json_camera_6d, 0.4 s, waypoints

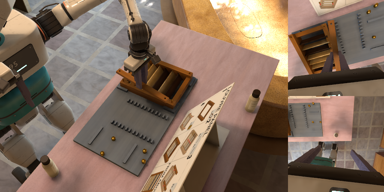R -383 63 840, 3 61 79, -64 62 -45, 128. L -10 -51 1184, 3 61 79, -63 63 -46, 22. Base. Camera 1023, -3 -61 -79
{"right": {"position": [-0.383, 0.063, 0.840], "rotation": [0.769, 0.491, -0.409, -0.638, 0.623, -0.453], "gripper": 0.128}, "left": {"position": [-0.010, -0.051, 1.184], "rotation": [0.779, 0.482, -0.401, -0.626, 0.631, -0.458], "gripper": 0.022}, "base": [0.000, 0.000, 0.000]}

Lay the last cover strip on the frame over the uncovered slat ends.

{"right": {"position": [-0.383, 0.063, 0.840], "rotation": [0.770, 0.491, -0.409, -0.638, 0.623, -0.453], "gripper": 0.128}, "left": {"position": [0.010, -0.050, 1.204], "rotation": [0.860, 0.389, -0.330, -0.509, 0.692, -0.512], "gripper": 0.000}, "base": [0.000, 0.000, 0.000]}
